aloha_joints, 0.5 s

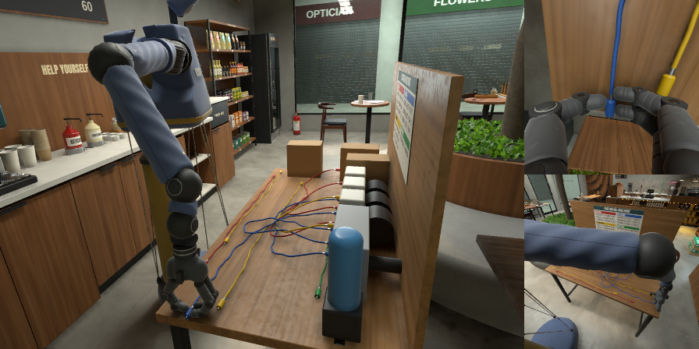R joints 68 91 -120 67 -40 15 83, 291 -1059 2, -2 -6 -100, 99 -16 -1, 10, tips 0 -19 158, 15 11 159, -15 16 160. Torso joints 915. Base. Camera 543 -1743 637, -5 94 -34, 100 4 -5
[1.182, 1.596, -2.094, 1.164, -0.706, 0.255, 1.450, 0.07, 0.000, -0.019, 0.158, 0.015, 0.011, 0.159, -0.015, 0.016, 0.160, 0.915, 0.000, 0.000, 0.000]

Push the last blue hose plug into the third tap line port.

[1.181, 1.594, -2.095, 1.166, -0.708, 0.248, 1.449, 0.00, 0.000, -0.007, 0.153, 0.015, 0.005, 0.155, -0.015, 0.006, 0.156, 0.915, 0.000, 0.000, 0.000]
